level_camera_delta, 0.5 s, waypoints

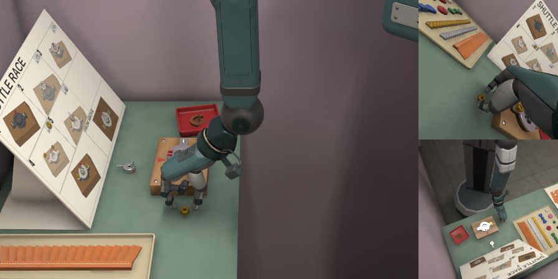R -85 835 906, -1 100 0, -99 -1 12, 13, tips 15 27 125, 16 66 126, 6 43 75. Base. Camera 861, -3 60 80, 100 4 0

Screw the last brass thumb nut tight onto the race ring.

R500513500500500500501t500500500i500500500m500501500 B500500500
